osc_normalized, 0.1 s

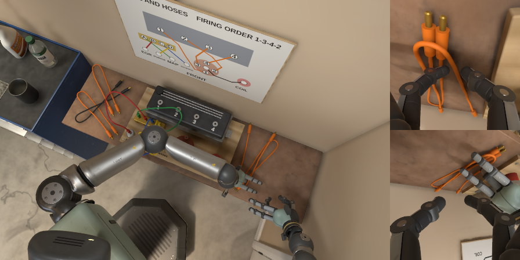R 624 -283 162, 38 55 -74, -82 58 0, 26, tips 0 -23 145, 23 102 129, 0 21 147, -23 102 129. L 616 -113 24, 37 -8 -92, -19 97 -16, 15, tips 0 17 145, 23 -103 129, 0 -15 147, -23 -101 130. Base. Camera 349 -110 1309, 20 22 -96, 73 -68 0

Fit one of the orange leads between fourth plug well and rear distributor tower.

[0.000, 0.000, 0.000, 0.000, 0.000, 0.000, 0.59, 0.000, 0.000, 0.000, 0.000, 0.000, 0.000, 0.000, 0.000, 0.000, 0.000, 0.000, 0.000, 0.000, 0.000, 0.000, 0.000, 0.000, 0.000, 0.76, 0.000, 0.000, 0.000, 0.000, 0.000, 0.000, 0.000, 0.000, 0.000, 0.000, 0.000, 0.000, 0.000, 0.000, 0.000]
